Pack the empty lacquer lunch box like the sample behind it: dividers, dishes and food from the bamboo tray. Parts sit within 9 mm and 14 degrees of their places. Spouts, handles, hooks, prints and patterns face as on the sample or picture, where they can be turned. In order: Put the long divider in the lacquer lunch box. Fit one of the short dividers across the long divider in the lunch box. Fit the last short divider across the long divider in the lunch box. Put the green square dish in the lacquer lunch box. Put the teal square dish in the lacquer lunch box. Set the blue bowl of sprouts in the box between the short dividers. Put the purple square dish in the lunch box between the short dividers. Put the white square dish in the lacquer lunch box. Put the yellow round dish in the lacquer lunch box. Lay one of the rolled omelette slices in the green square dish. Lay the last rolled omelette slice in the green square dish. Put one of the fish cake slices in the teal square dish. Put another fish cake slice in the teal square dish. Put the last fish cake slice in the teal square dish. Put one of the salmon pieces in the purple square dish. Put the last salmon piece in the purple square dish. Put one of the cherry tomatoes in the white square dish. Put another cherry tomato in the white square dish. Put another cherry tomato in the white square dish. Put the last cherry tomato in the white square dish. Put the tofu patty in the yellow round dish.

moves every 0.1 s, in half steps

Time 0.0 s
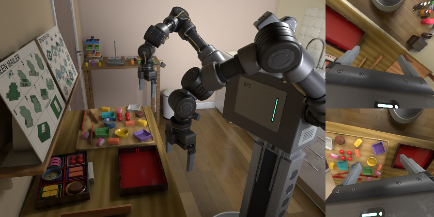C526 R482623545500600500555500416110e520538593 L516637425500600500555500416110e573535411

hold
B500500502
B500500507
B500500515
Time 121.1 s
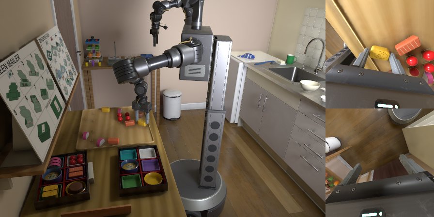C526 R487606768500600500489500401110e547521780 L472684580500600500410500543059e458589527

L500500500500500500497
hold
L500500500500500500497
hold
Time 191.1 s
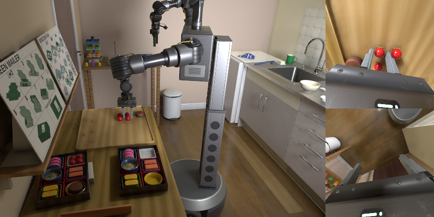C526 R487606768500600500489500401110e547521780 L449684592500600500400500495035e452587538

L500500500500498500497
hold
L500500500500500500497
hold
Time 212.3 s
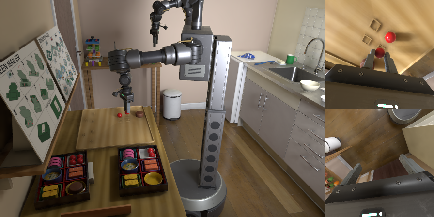C526 R487606768500600500489500401110e547521780 L447678604500600500445500584028e447583551

L523434432e521448426
L531452406500506498500
L538476391500512498500
L538490385500514498500
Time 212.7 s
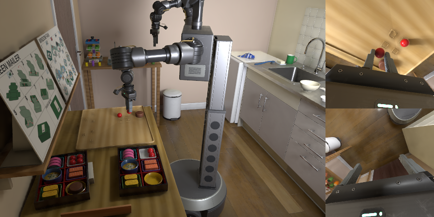C526 R487606768500600500489500401110e547521780 L452670588500600500449500586028e454575533

L538494385500514500500
L538496387500514500500
L540498387500514500500e585494400
L538498387500514500500
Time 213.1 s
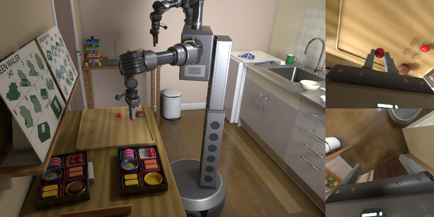C526 R487606768500600500489500401110e547521780 L460669562500600500459500591028e469575511

L538500387500514500500
L538502387498514500500
L538502385498516500500
L538502387498516500500
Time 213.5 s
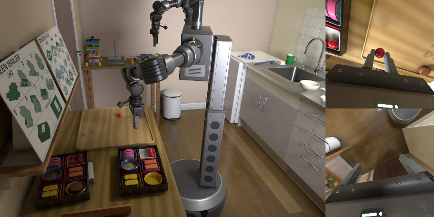C526 R487606768500600500489500401110e547521780 L468669539500600500469500595028e492576493

L538502387500514500500
L538504387500514500500
L538504389500514500500
L535506395498512500500
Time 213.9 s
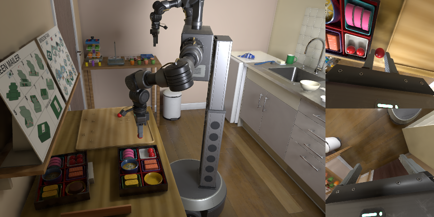C526 R487606768500600500489500401110e547521780 L475670516500600501478499598028e517579482

L531504406498510500500
L523504430
L515502455e538512499
L506500477
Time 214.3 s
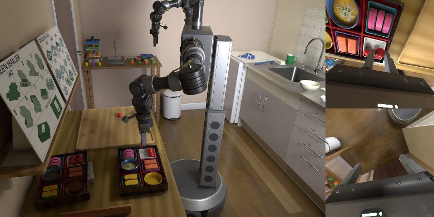C526 R487606768500600500489500401110e547521780 L480670503500600500481500598028e530581480

L501500492
hold
hold
hold
L498516502
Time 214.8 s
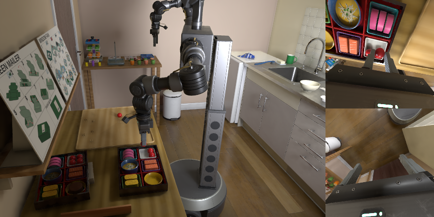C526 R487606768500600500489500401110e547521780 L480670503500600500482500598028e531581480

L498532502
L498542500
L500542500
L502536500
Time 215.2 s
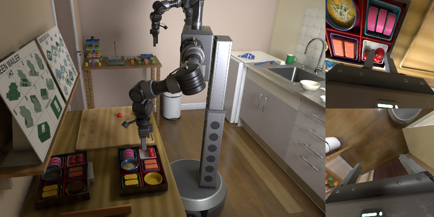C526 R487606768500600500489500401110e547521780 L479678503500600500482500598028e528581481

L500526500
L500518500
L500512500
L500506500
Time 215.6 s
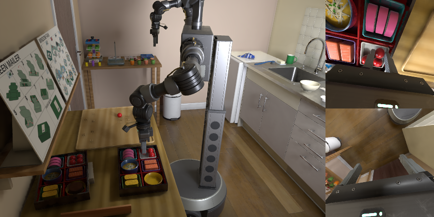C526 R487606768500600500489500401110e547521780 L479682503500600500482500598028e526581481

L500502500500500500510
L500500500500500500504
hold
L500500500
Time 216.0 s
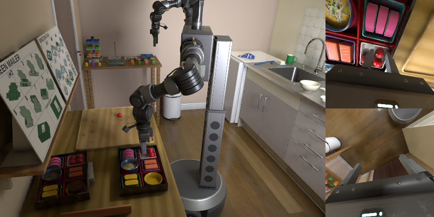C526 R487606768500600500489500401110e547521780 L479683503500600500482500598032e526581481

hold
hold
L498478504
L493456515
L479452548
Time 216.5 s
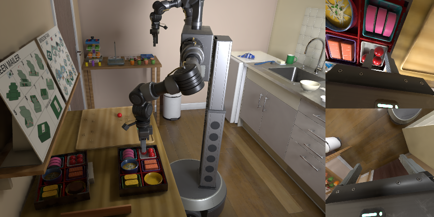C526 R487606768500600500489500401110e547521780 L479679504500600500481500598032e527581481

L464462581
L453476602500498498500
L447488608500496498507
L449494608500494500500
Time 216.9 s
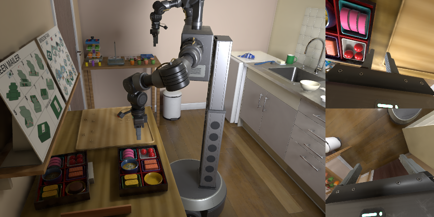C526 R487606768500600500489500401110e547521780 L472673520500600500481500598032e510579485

L451496606
L451496606502496500500
L451498606502496500500
L449498608500494500500
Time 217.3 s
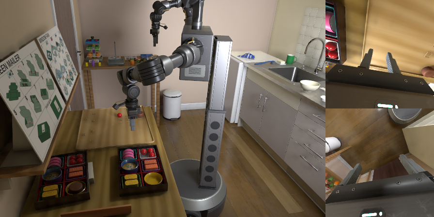C526 R487606768500600500489500401110e547521780 L461672544500600500477500597039e486578496

L451500608500494500500e395496582
L449500608e402496589
L451500606500496500500e412498592
L451502608500496500500e419502598
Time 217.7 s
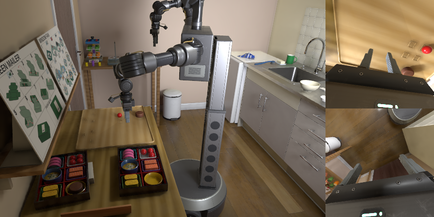C526 R487606768500600500489500401110e547521780 L451672566500600499474501596039e466578514

L451504608502494500500
L451504606
L451502606500496502500
L455504597500496502500
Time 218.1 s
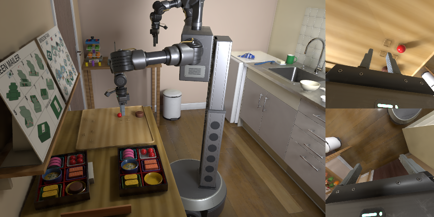C526 R487606768500600500489500401110e547521780 L442673585501600500471500596039e453579535

L460504587
L469502566
L481502541500500500500
L489502519
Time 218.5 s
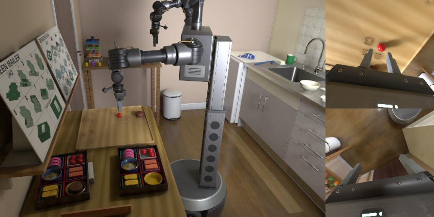C526 R487607768500600500489500401110e547521780 L435674602500600500469500595039e448580549

L496500506
hold
hold
hold
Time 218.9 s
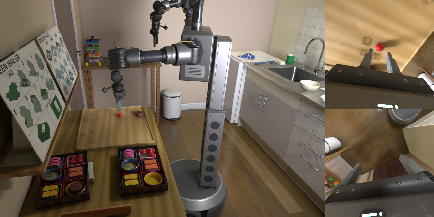C526 R487606768500600500489500401110e547521780 L434674603500600500469500595039e448580550

L500522500
L500540500e499522508
L502548498e500526506
L500536498
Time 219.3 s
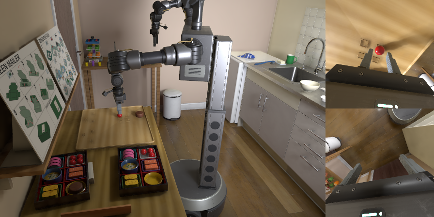C526 R487606768500600500489500401110e547521780 L434681603500600500469500595039e448584551

L500526500
L500516500
hold
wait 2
L500500500500500500497
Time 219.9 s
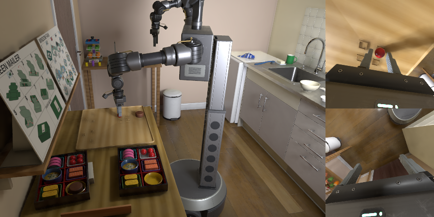C526 R487606768500600500489500401110e547521780 L434684603500600500469500595039e448586551

L500500500500500500496
hold
L500500500500500500497
hold
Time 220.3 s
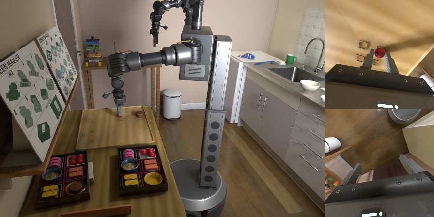C526 R487606768500600500489500401110e547521780 L434684603500600500469500595032e448586551

L500500500500500500497
hold
L502500500500500500497
hold
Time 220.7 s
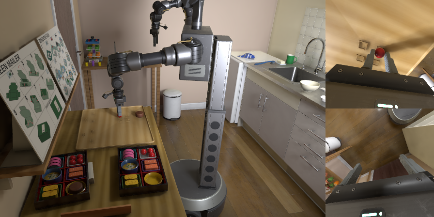C526 R487606768500600500489500401110e547521780 L434684603500600500469500595029e448587551

hold
hold
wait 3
L500476498
L503452492
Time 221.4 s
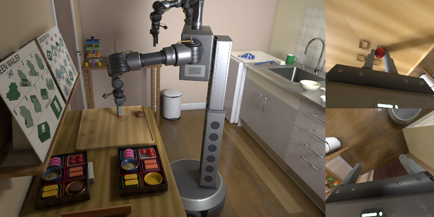C526 R487606768500600500489500401110e547521780 L434683603500600500469500595028e448586551

L514434467500498500500
L530436436500496500500
L540452409500490500500
L545472395500484500500e547476396
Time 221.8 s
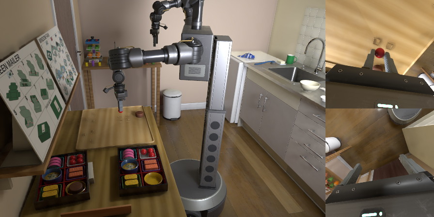C526 R487607768500600500489500401110e547521780 L439670592499600500466500594028e452578538

L549488392500480498500e553486396
L549494392500478498500e561492395
L549498392500478500500e573498401
L549498392500478500500
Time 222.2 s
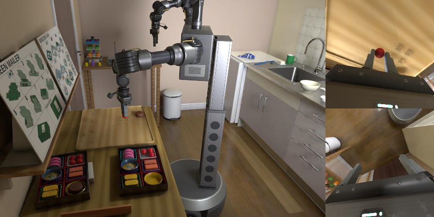C526 R487606768500600500489500401110e547521780 L448669570500600500453500588028e464576517

L549498392500480500500
L547498392500480500500
L549500392500478498500
L549500392498478498500
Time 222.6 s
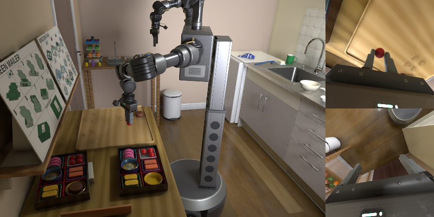C526 R487606768500600500489500401110e547521780 L458669548500600501440499580028e483577498

L549500392498478500500
L549502392500478500500
L547502392500478500500
L547504392500478500500
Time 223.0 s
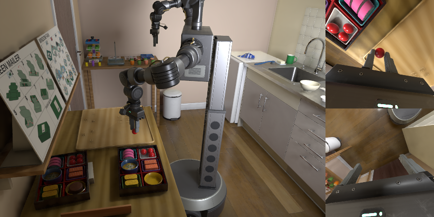C526 R487606768500600500489500401110e547521780 L466669529500600501430500571028e507579486

L549504392498480500500
L549506392498480500500
L543504401498482500500
L538504413500486500500
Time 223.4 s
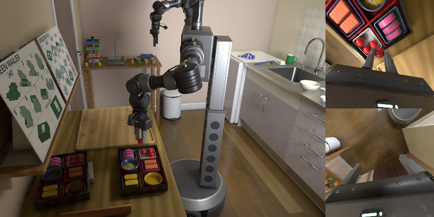C526 R487606768500600500489500401110e547521780 L477670504500600500419500559028e528580481

L529504434
L521502454
L508500477
hold
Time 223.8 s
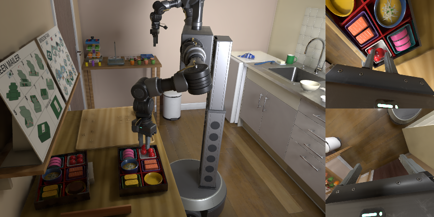C526 R487606768500600500489500401110e547521780 L481670494500600501418500557028e536580480

hold
hold
hold
L500516500
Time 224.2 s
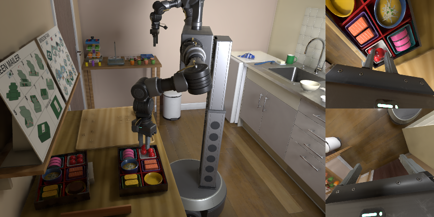C526 R487606768500600500489500401110e547521780 L481670494500600500418500557028e536580480

L500532500500498500500
L500542500
L500542500
L500536500
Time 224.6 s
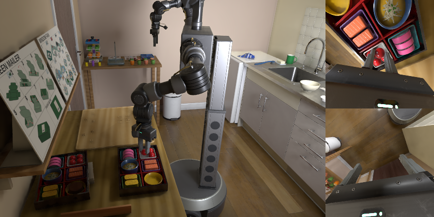C526 R487606768500600500489500401110e547521780 L481678494500600500417500556028e533580480

L500528500
L500518500
L500512502
hold
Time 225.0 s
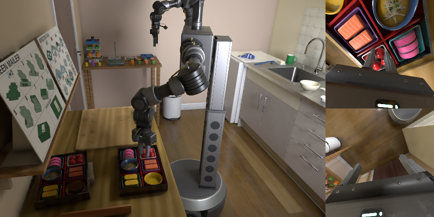C526 R487606768500600500489500401110e547521780 L481682494500600500417500556028e531581480

L500502500500500500504
hold
hold
hold
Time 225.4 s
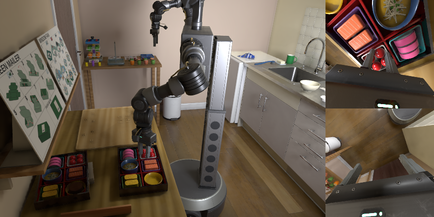C526 R487606768500600500489500401110e547521780 L481683494500600500417500556032e531581480

L500500500
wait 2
L500478504
L499458514
L493452549500504500500
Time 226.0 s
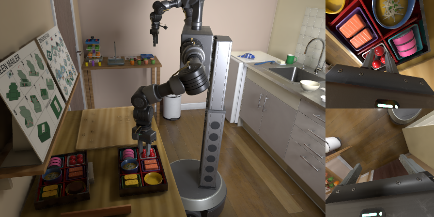C526 R487606768500600500489500401110e547521780 L481679495500600500417500556032e532580480

L488462583500510498500
L483476603502518498500
L482488612504524496529
L484494611504528496500e411496514
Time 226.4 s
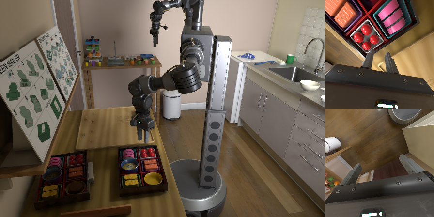C526 R487606768500600500489500401110e547521780 L478673514501600501424500565032e522580481

Re498496500 L484496611504530496500e399490523
L484496613506530496500e390488532
L484498611506530496500e387492542
L484498613504530496500e381492552
